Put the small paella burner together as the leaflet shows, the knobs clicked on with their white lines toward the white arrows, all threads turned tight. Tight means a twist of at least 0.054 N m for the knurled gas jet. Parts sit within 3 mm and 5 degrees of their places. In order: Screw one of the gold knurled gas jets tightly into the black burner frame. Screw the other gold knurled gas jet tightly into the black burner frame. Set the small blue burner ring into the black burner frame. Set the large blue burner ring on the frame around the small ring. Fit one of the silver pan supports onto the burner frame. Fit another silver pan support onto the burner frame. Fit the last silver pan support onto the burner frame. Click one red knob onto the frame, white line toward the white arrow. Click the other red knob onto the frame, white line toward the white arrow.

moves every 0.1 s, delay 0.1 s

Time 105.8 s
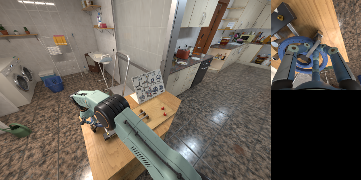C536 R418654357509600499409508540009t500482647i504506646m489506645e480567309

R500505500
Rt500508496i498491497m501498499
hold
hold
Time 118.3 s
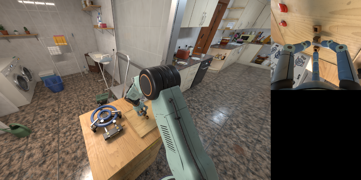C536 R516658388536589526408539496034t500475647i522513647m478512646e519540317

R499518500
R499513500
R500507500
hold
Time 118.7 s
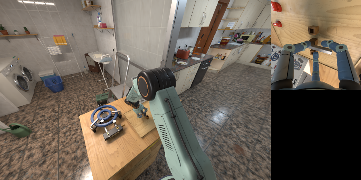C536 R516664388537589526408539496034t500475647i522513647m478512646e517543319

hold
Rt500505500i495497500m504498500
hold
Rt500505500i495497500
Rt500505500i495497500m504498500
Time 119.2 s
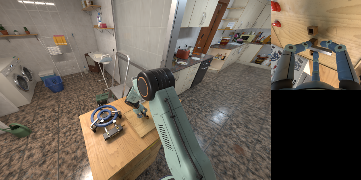C536 R516665388536589526408539496026t500479647i519511647m481511646e517543320

Rt500505500i495497500m504498500
Rt500505500i495497500
Rt500505500i495497500m504498501
Rt500500499i494497499m499500500
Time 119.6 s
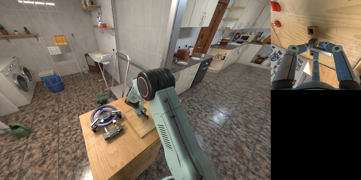C536 R516665388536589526408539496018t500484647i514508647m484509646e517543320

Rt500499499i494497499
Ri494497499m500500499
Rt500504499i495498497m506497498
Rt500506498i494498496m509496497
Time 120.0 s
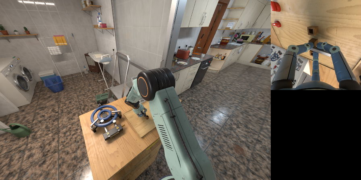C536 R516665388536589526408539496015t500484646i510505647m483509647e517543320

R500500500t500505499i496499497m507496498
Rt500504499i495499498m507496497
hold
hold
hold
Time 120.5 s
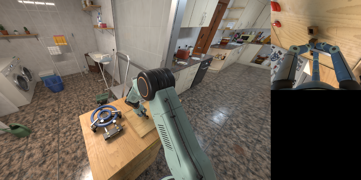C536 R516665388536589526408539496011t500487646i509503646m484509647e517543320

R500493500
R500486500
R500481500
R499479500
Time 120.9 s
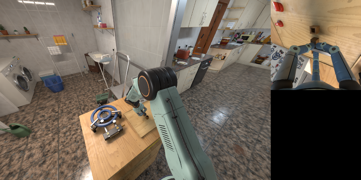C536 R516661388536589526408539496010t500488646i509503646m485509647e518541318

R499470500500496500500i495500497m508495496
R496462500500491500500t500503498i494499497
R483459503500486500500t500504498m509494496
R467463506499482500500
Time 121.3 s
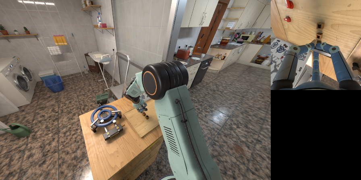C536 R514647388534589529409539487010t500488645i509502645m485509647e521534312

R453476509499479500500
R445491511500476501500m509494495
R442499511500474501500
R442500511500473501500i494500497
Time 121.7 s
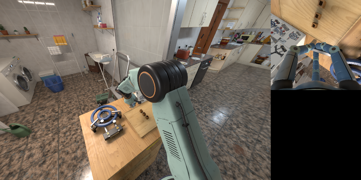C536 R493638392522590538418538458009t500489645i508502645m485509647e518532307

R443500511499473501500
R443500512499472501500
R442500512500471501500
R442500512500472501500i494502498
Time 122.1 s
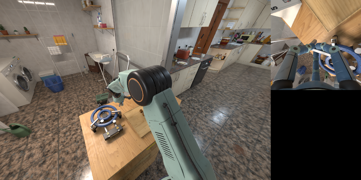C536 R467638397505590542442537428009t500489645i508502645m485509647e510537309

R442500512500473501500
R443501512500473501500
R442501512500474501500
R443501513500477501500
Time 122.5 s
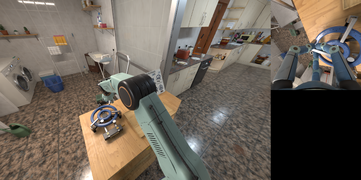C536 R438638402486591540480537409009t500489645i508502645m484509647e499550315

R444506512500479501500
R448512511500482501500
R465518508500487501500
R484520504500493501500
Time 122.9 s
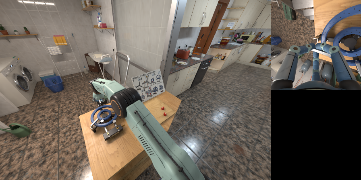C536 R417643406477591534504536407009t500489645i508502645m484509647e490570321

R495513502
hold
R500501500501500501500
Rt500502499i495502498m510493494
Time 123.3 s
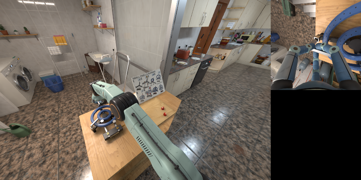C536 R415646407476591534506536407009t500489645i508502645m484509647e488573322

hold
hold
R501501501499499503500
R502503501499499505500
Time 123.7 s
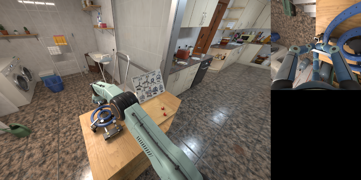C536 R415646407475590534506537407009t500489645i508503645m485509647e489572322

R502504501499499506500
R502505500499498505500
R501505500500499503500
R501505500
